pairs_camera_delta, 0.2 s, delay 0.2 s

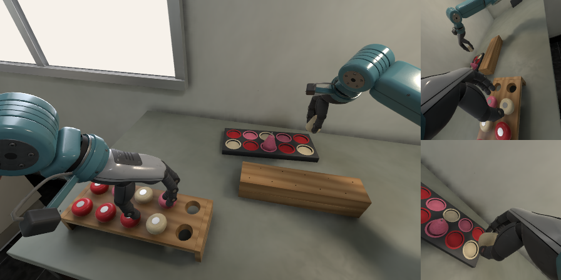R 303 -47 587, -2 79 61, 22 -59 78, 33, tips 15 22 124, 21 69 126, 4 70 125. L -107 119 366, 0 78 62, -85 33 -42, 45, tips 15 -16 125, 24 -76 126, 7 -77 125. Base. Head -16 38. Camera 442, 0 -79 -61

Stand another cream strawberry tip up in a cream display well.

R: position x=+2 y=+6 z=+5 rotation rx=+0.2 ry=+0.5 rz=-0.8 grip=-15 thumb thumb_x=+0 thumb_y=+11 thumb_z=-2 index index_x=-1 index_y=-7 index_z=-2 middle middle_x=+0 middle_y=-4 middle_z=-1 | L: position x=+0 y=+0 z=+0 thumb thumb_x=+0 thumb_y=+0 thumb_z=+0 index index_x=+0 index_y=+0 index_z=+0 middle middle_x=+0 middle_y=+0 middle_z=+0 | base forward=+0 left=+0 turn_left=+0.0 | head pan=-0.1 tilt=-0.1
